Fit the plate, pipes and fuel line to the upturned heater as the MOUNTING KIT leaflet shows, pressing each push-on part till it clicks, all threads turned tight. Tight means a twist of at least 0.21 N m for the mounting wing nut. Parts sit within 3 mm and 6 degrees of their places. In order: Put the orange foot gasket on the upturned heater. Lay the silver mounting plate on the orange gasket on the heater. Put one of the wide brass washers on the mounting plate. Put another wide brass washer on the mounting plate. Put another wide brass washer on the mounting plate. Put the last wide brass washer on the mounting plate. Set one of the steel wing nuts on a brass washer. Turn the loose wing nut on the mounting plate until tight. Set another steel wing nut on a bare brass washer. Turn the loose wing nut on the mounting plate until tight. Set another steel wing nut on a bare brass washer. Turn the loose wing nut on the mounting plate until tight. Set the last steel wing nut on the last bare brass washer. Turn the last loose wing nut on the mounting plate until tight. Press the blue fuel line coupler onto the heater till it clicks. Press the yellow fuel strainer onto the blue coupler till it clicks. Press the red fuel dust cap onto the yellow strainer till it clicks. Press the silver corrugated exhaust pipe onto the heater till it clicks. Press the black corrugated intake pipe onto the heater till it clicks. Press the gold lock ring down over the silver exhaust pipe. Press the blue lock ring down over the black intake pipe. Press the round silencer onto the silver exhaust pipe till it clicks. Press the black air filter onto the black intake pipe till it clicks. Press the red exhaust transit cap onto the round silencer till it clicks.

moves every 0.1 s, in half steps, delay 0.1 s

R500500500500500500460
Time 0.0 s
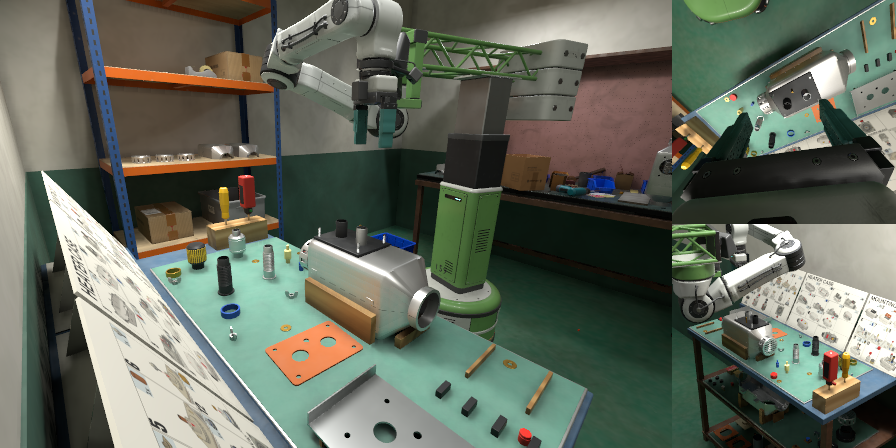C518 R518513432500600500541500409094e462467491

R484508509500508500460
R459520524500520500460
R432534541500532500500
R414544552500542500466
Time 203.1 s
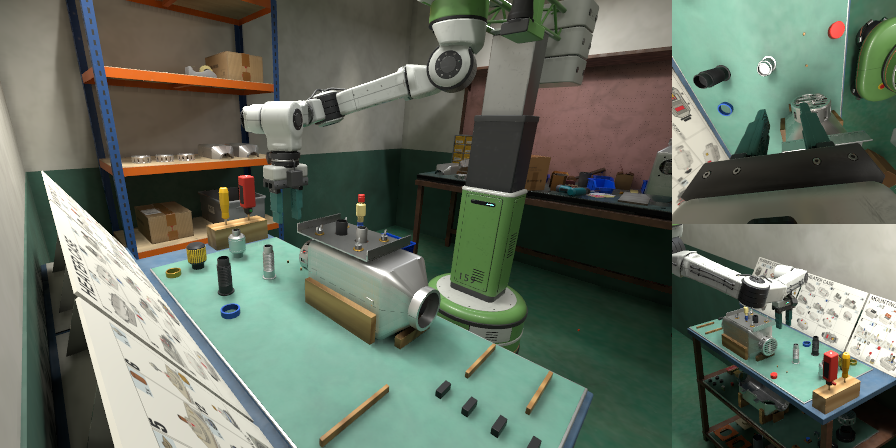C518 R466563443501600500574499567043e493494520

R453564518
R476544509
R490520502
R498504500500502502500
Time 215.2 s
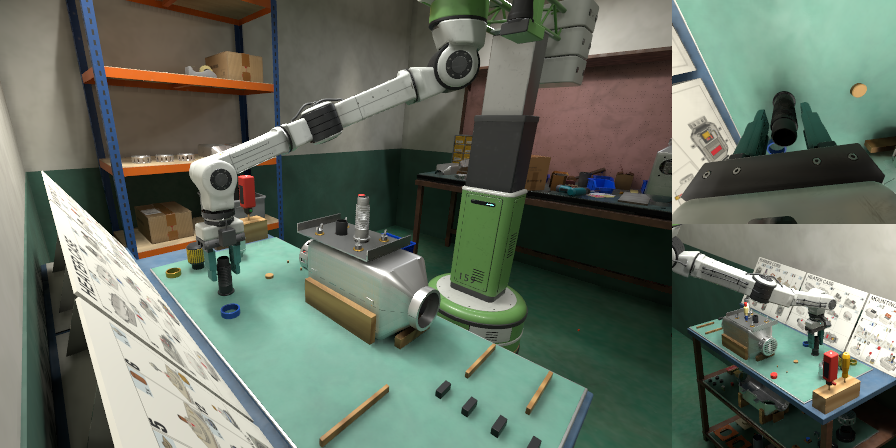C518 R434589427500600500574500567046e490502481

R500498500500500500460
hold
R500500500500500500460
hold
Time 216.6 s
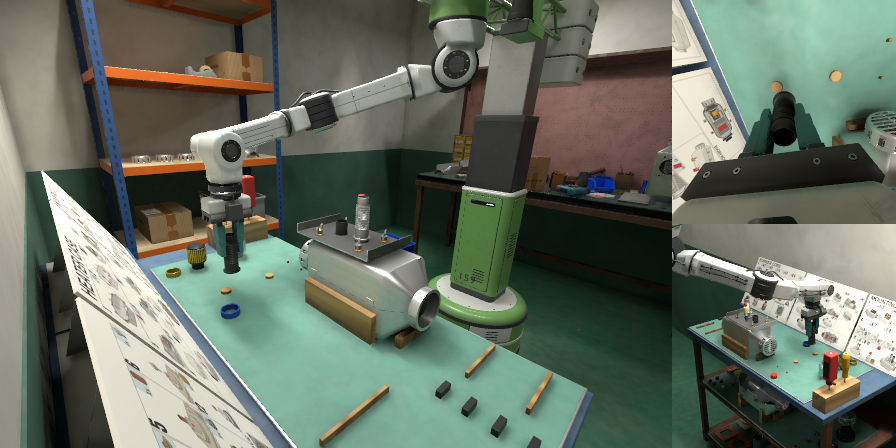C518 R443569427499600500574501567031e486492497

R578398498
R580398498
R588406498
R598418496
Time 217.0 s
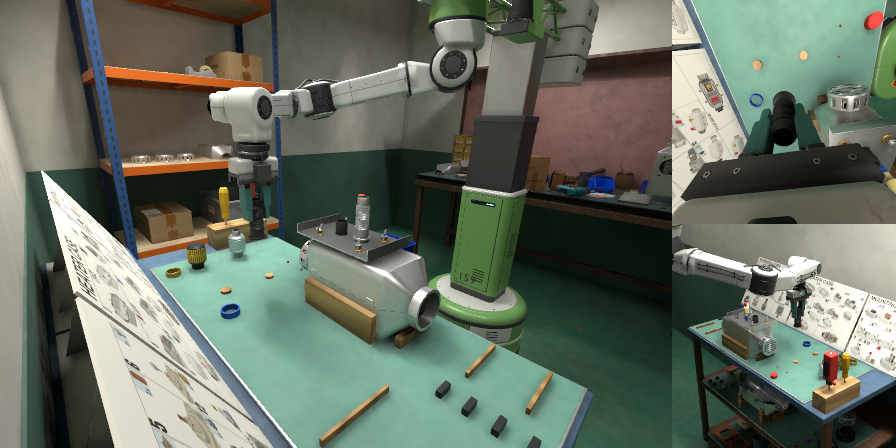C518 R460548426499600500574501567031e486483506

R608436497
R618458497
R624476496
R626490496
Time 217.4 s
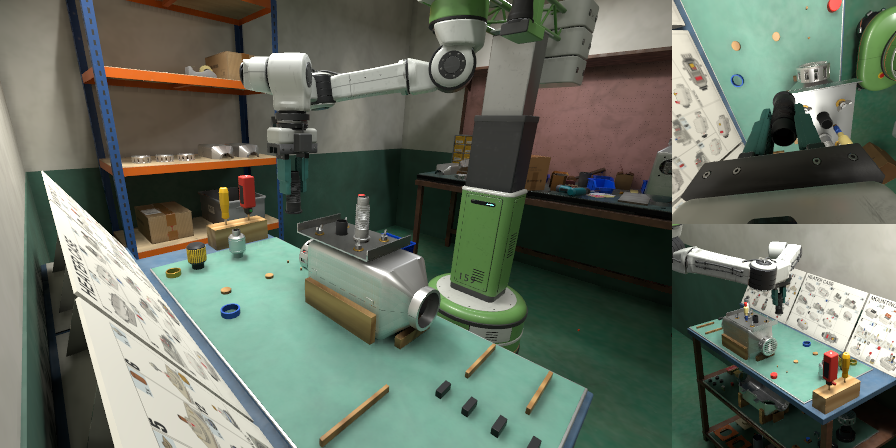C518 R483537426499600500574501567031e486480508

R606506497500498498500
R574522497
R542524498
hold
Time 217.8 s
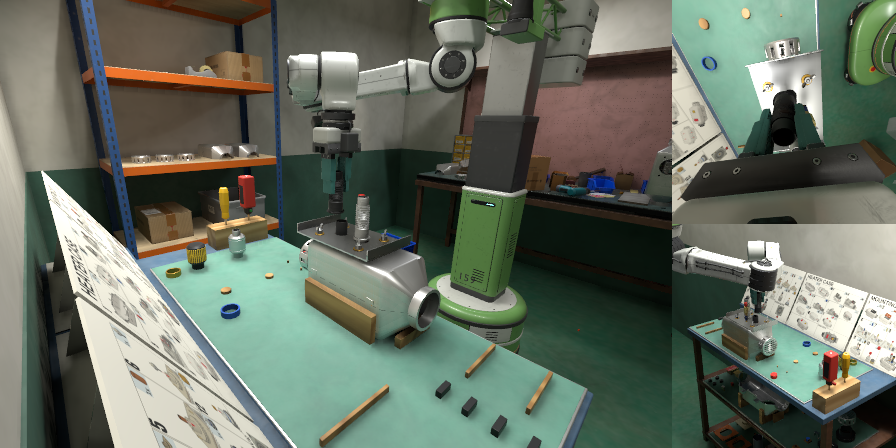C518 R502539426500600500574500567031e486483506

R504502498
hold
hold
R502502500
R500506500
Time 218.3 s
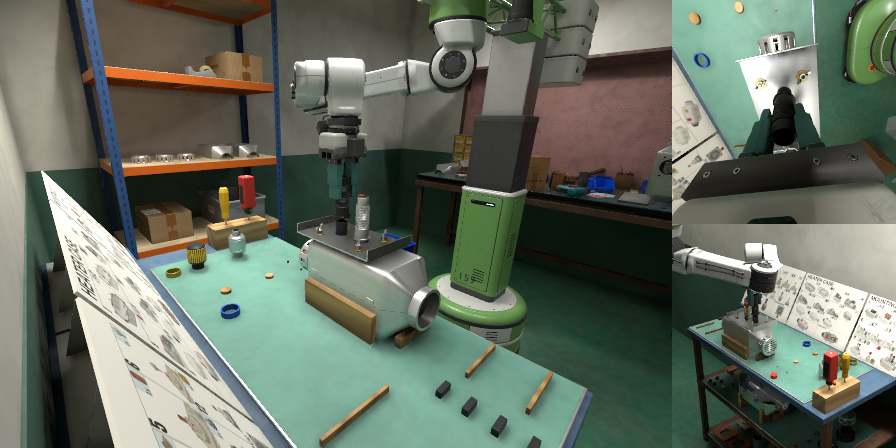C518 R503540425500600500574500567031e486483506

R500510500
R500512500
R500512500
R500510500e504516500
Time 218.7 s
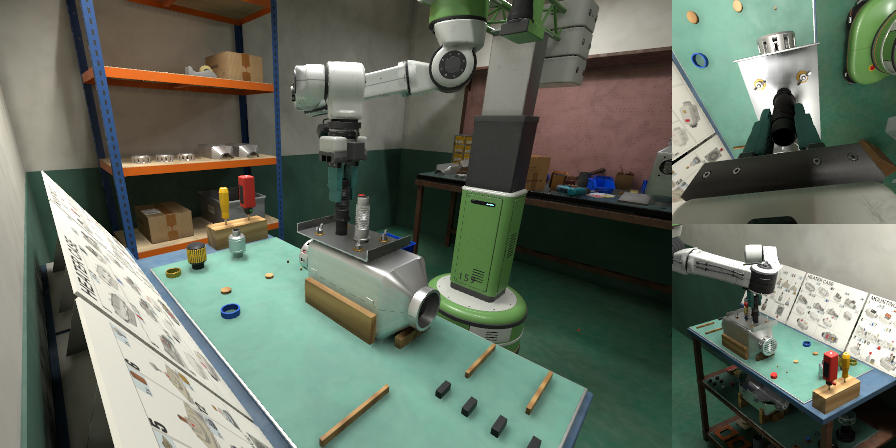C518 R503542425500600500574500567031e486485506

R500506500e502510502
Re500502502
hold
hold
